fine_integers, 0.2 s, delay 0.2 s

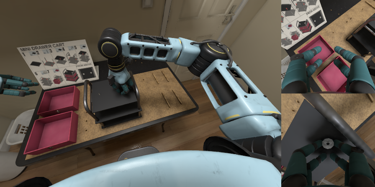R 416 18 228, 0 0 -100, -67 -74 0, 22, tips 18 -19 130, 19 19 131, -19 12 128, -19 -11 128. L 469 409 278, 47 -33 -82, -58 -82 0, 30, tips 19 22 131, 19 -24 131, -19 -23 131, -19 22 131. Base. Camera 124 -12 592, 57 -11 -82, -19 -98 0
41607,1849,22832,29298,-11305,-15,2246,1848,-1944,12997,1857,1922,13093,-1857,1169,12806,-1857,-1135,12817,46903,40895,27780,27024,-8560,8541,2978,1905,2240,13126,1857,-2358,13135,-1857,-2302,13115,-1857,2240,13056,0,0,0

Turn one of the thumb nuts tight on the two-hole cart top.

42736,2385,22885,24003,-20220,-50,665,1849,-516,12581,1857,-468,12119,-1857,-113,12298,-1857,206,12272,46920,40900,27754,27024,-8559,8539,2967,1900,2261,13131,1857,-2308,13154,-1857,-2360,13128,-1857,2263,13057,-1,6,4
